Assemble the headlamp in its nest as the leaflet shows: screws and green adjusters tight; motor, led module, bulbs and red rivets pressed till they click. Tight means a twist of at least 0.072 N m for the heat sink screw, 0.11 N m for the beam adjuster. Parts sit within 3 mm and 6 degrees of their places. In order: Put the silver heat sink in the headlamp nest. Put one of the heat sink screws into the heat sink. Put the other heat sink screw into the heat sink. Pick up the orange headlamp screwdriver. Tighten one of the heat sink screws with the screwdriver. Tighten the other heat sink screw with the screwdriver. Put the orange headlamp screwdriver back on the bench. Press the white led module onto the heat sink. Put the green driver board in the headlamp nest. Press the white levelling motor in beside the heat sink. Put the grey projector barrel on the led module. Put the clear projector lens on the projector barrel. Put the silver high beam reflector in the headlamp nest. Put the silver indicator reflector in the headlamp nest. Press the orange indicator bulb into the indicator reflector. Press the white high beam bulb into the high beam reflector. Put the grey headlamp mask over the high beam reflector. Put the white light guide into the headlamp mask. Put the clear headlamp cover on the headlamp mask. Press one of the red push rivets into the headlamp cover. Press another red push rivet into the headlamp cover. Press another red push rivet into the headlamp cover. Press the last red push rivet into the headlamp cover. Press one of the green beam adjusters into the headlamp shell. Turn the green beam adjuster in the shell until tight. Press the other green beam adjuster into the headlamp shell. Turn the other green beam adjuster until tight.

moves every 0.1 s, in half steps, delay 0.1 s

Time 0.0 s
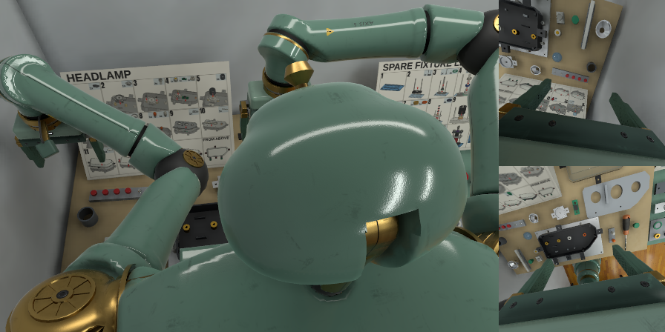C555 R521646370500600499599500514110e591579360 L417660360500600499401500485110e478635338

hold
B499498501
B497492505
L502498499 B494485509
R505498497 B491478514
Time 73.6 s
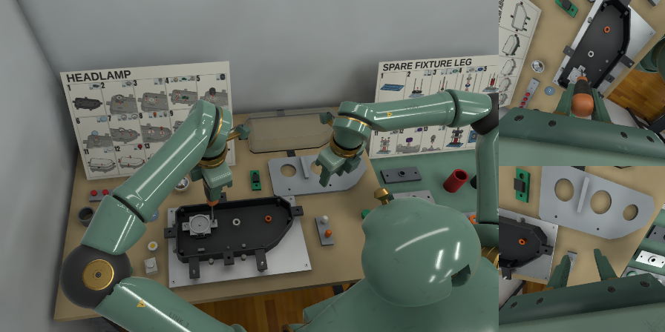C555 R562697379500600500580500561045e634636381 L489678356500600500556500417029e454630293

L502498501500384500500
L500498500500384500500
L500500500502380501500
L500500500502382501500
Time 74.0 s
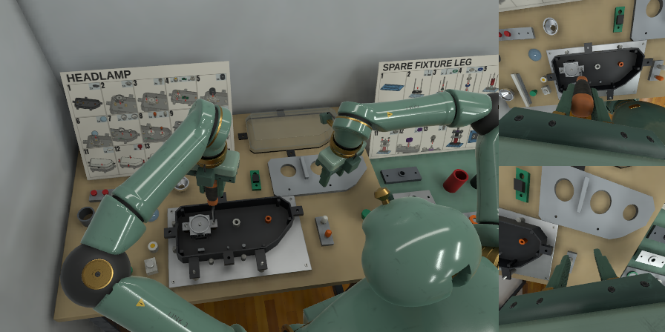C555 R562697379500600500580500561045e634636381 L489678356500600500600500492029e454631293

L500498500500382500500e499502502
L500498500500384500500
L501498498499382502500
L499500498499382502500
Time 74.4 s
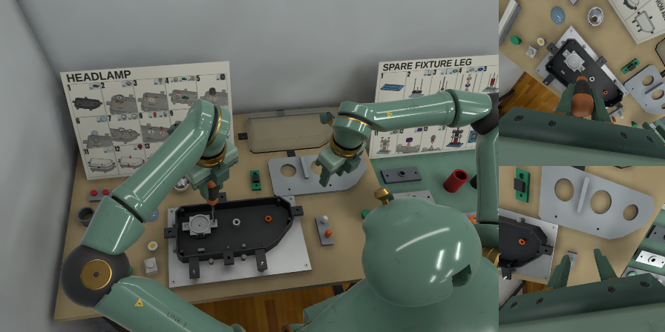C555 R562697379500600500579500561045e634636381 L489678356501600500569500572029e453632294

L498498499502380501500
L501498498502382501500
L501500498500382500500
L501500498500390500500e498506501
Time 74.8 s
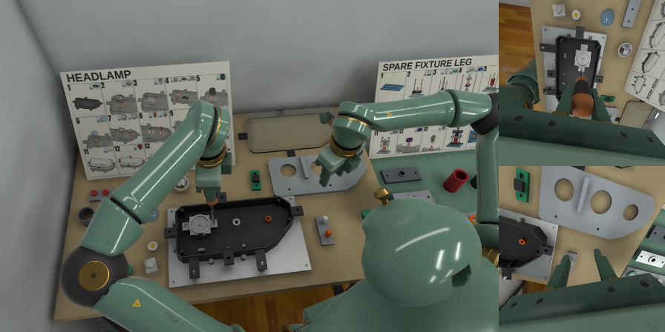C555 R562697379500600500579500561045e634636381 L489678356500600500486500599029e452635294

L501508498500432500500
L501512498500482500500
L500510500500540500500
L500508500500586500500
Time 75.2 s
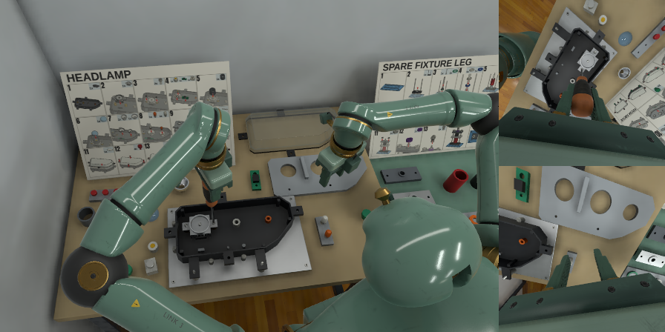C555 R562697379500600500579500561045e634636381 L489679356500600500452500588029e452636295

L500508500498606499500
L500506500498608499500
L502506501498610499500
L502506499500610500500
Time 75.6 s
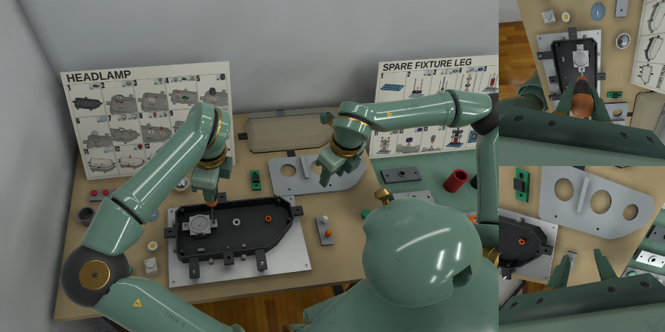C555 R562697379500600500580500561045e634636381 L489679356500600500537500593029e452634294

L501506498501608498500
L501506498499608498500
L500506500498610499500
L502506499498606499500
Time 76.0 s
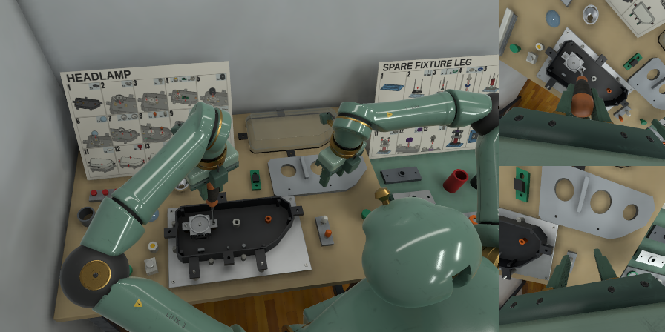C555 R562697379500600500579500561045e634636381 L489679356500600500588500548029e453633294

L501506498499592498500
L501506498499576498500
L501506498499568498500
L501506498498568499500
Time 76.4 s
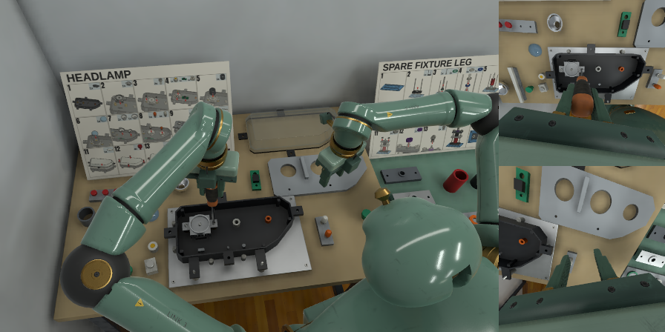C555 R562697379500600500579500561045e634636381 L489679356500600500599500485029e453632294

L501506498498566499500
L501506498499568498500
L501506498499568498500e501496496
L501506498498566499500
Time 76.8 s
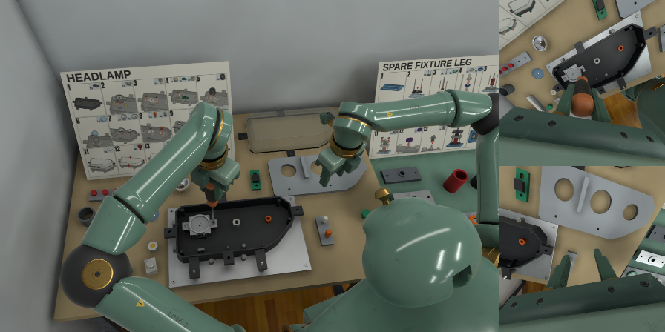C555 R562697379500600500579500561045e634637381 L489679356500600500576500435029e454631293

L501506498498566499500
L501506498498568499500
L499506498499566498500
L499506498499564498500
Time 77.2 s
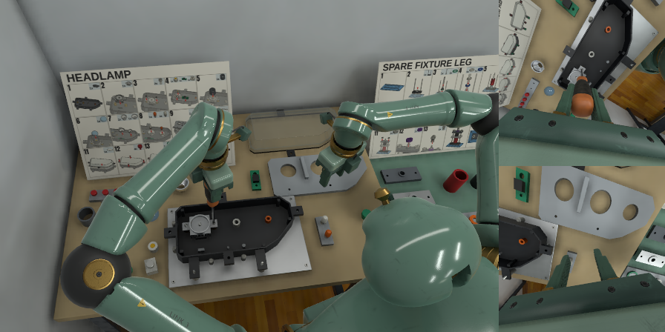C555 R562697379500600500580500561045e634637381 L489679356499600500541500409029e454630293

L501506498498558499500
L501506498498550499500
L499506498498544499500
L499506498498542499500
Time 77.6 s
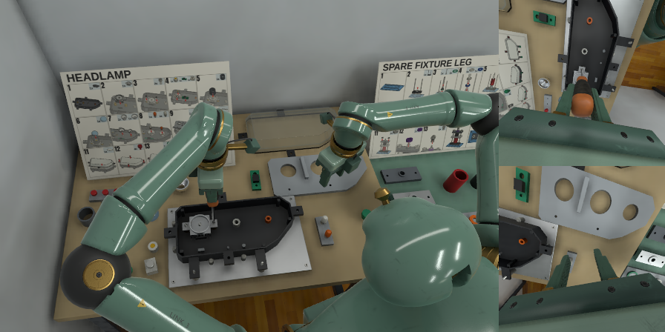C555 R562697379500600500580500561045e634637381 L489679356499600500503500400029e454630293

L499506498498542499500
L499506498498542499500
L499506498498542499500
L499506498498542499500
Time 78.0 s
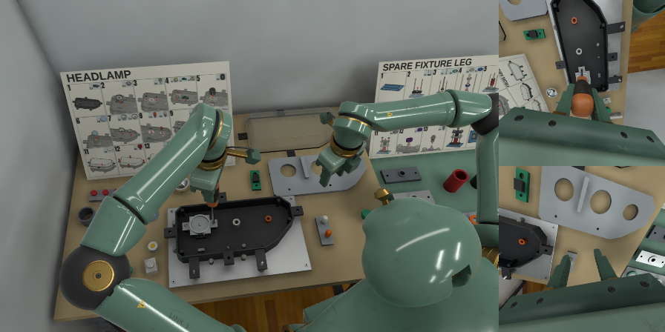C555 R562697379500600500580500561045e634637381 L489679356500600500472500404029e454630292

L501506498498544499500
L501506498498544499500
L499506498498544499500
L499506498498544499500
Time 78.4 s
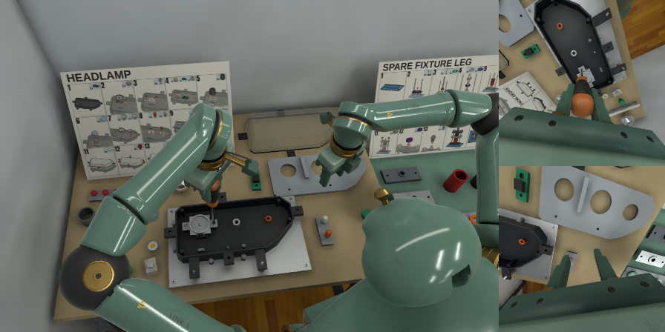C555 R562697379500600500580500561045e634637381 L489679356500600500444500417029e454630292

L499506498500544500500
L501506498500542500500
L501506498498544501500
L500506500498544501500
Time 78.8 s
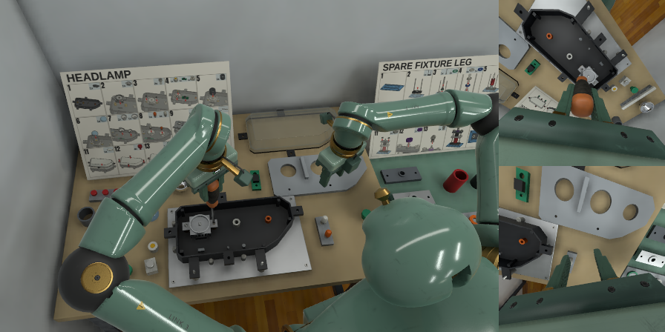C555 R562697379500600500579500561045e634637381 L489679355500600501421500438029e454630292

L498506499498544499500
L499506498498542499500
L499506498500528500500
hold
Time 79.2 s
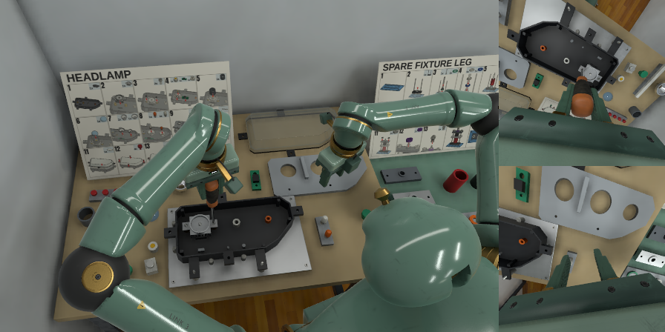C555 R562697379500600500579500561045e634637381 L489679356500600501407500463029e454630292

hold
hold
L500502500498488499500
L500496500498478499500e504492499
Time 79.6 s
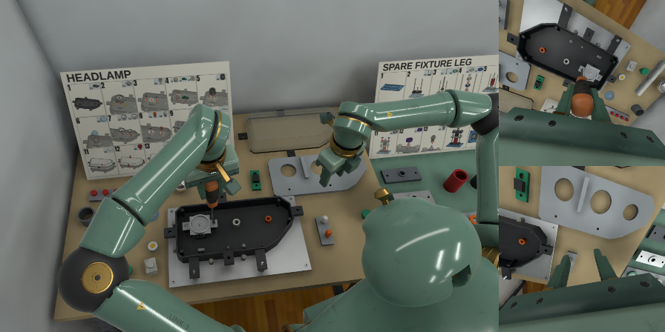C555 R562697379500600500580500561045e634637381 L489679356500600501407500464029e454630291

L501486498500484500500
L501478496499492502500
L501480498499484502500
L498484499500468500500
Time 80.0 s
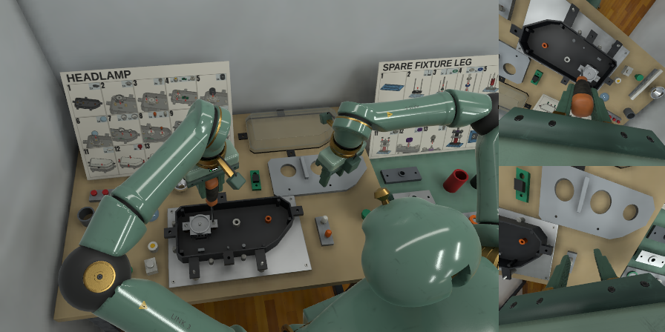C555 R562697379500600500580500561045e634636381 L489676355500600500412500453029e455628291

L496488499502450501500
L494488498502434501500
L492490498500418500500
L490492497500404500500
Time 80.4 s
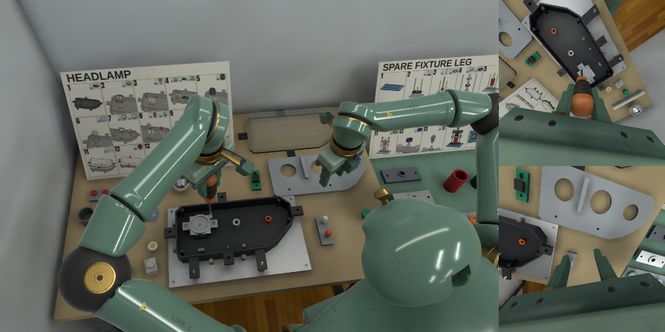C555 R562697379500600500579500561045e634636381 L488674355500600500439500421029e455627291

L490494497502396501500
L491494495502394501500
L490494497500396500500
L490494497500394500500e499498496
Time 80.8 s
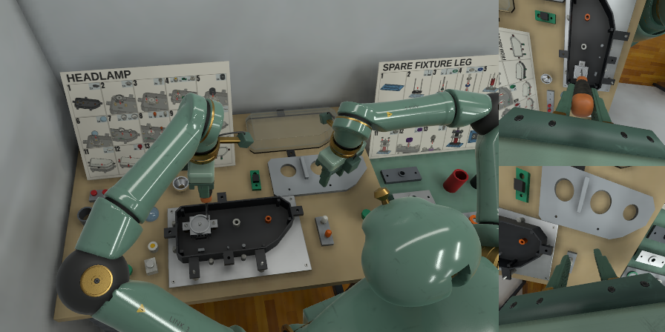C555 R562697379500600500579500561045e634636381 L485673355500600500522500402029e454628290

L490496497502392501500
L490496497502394501500
L490496497500392500500
L490496497500394500500
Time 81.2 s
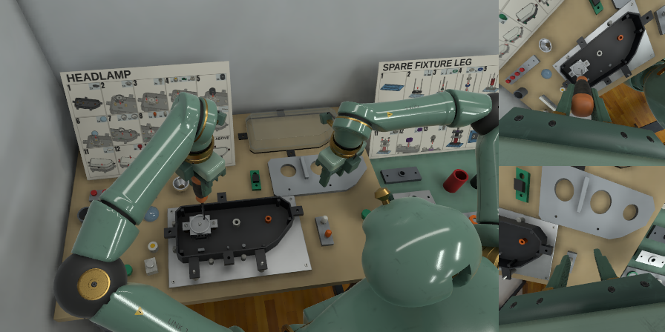C555 R562697379500600500580500561045e634636381 L483672355500600500581500441029e454628289

L490496497501394502500
L490496497499394502500
L490498497500392500500
L488498497502392501500
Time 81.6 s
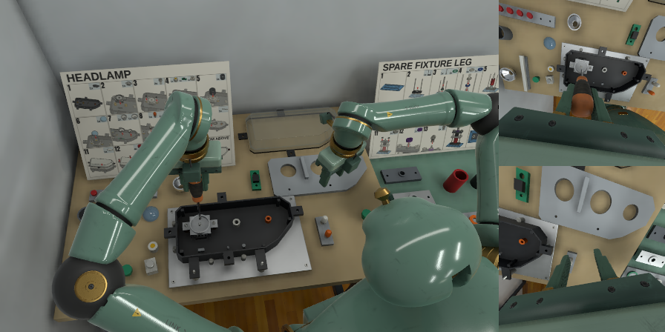C555 R562697379500600500580500561045e634636381 L481671354500600499599500517029e453630289

L488496497502392501500e497502495
L490496497500394500500e497502495
L490498499500392500500e497504497
L488498498500394500500
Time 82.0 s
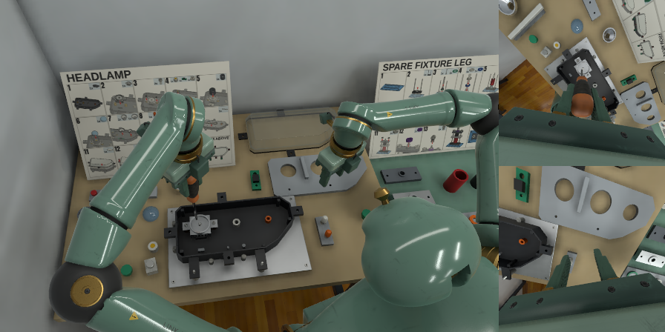C555 R562697379500600500579500561045e634636381 L478671354501600500555500583029e452631288

L488498497500392500500
L490498497499392502500
L490500497499392502500
L490500497500396500500
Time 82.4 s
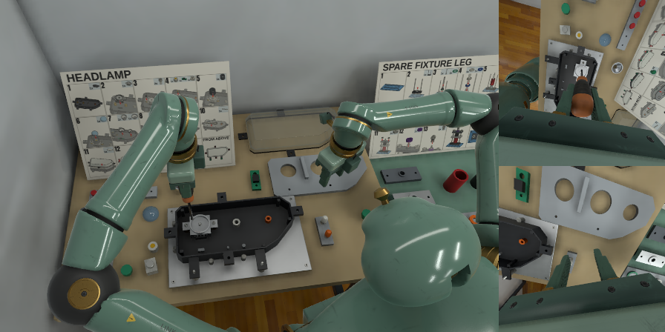C555 R562697379500600500579500561045e634637381 L476671354500600500477500597029e451633288

L490500497502394501500
L490500497500400500500
L490500497500408500500
L490502497500420500500
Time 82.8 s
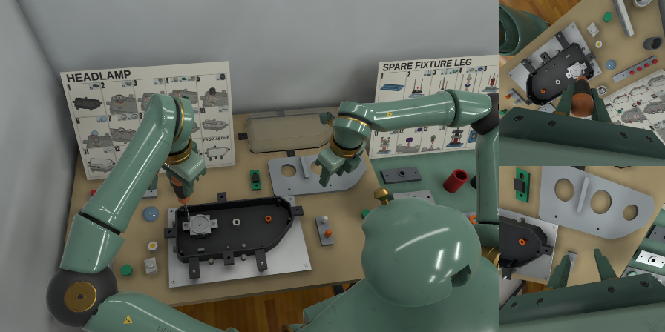C555 R562697379500600500580500561045e634637381 L473671354500600500416500554029e449635288

L492504498500436500500
L494508498500448500500
L496512499500468500500
L499514498502486501500
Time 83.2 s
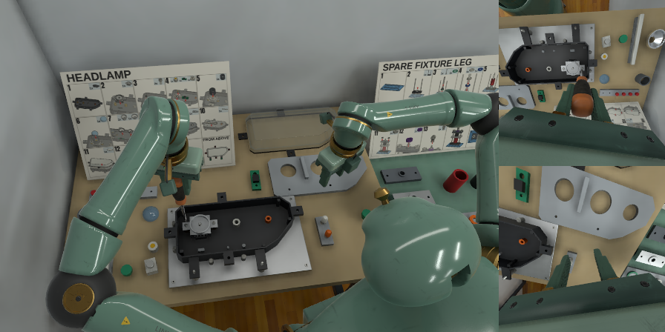C555 R562697379500600500580500561045e634636381 L471673353500600500401500511029e448638288

L501510498
L501502498500498500500
hold
hold
